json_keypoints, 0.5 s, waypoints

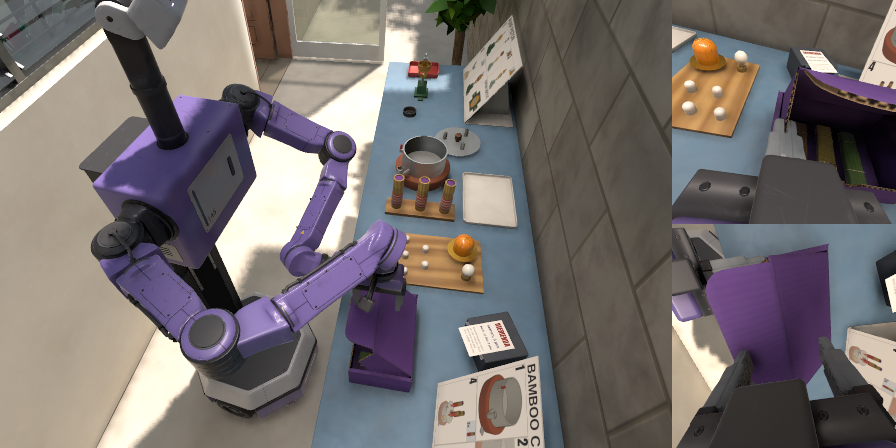R 545 -109 226, 0 0 -100, 99 12 0, 82. L 510 -11 120, 91 12 -40, 14 -99 2, 2. Base. Camera 625 -560 1042, -22 60 -77, 95 30 -4
{"right": {"points": [545.9, -109.1, 346.1, 495.0, -115.3, 226.4, 595.8, -103.0, 225.9]}, "left": {"points": [401.3, -25.4, 168.3, 511.8, -21.7, 120.5, 508.7, 0.0, 120.0]}, "base": [0.0, 0.0, 0.000]}

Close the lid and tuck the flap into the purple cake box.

{"right": {"points": [546.1, -109.6, 294.1, 495.7, -115.6, 174.1, 596.3, -103.5, 174.0]}, "left": {"points": [402.0, -25.4, 169.6, 512.1, -21.1, 121.1, 509.3, -1.3, 120.6]}}
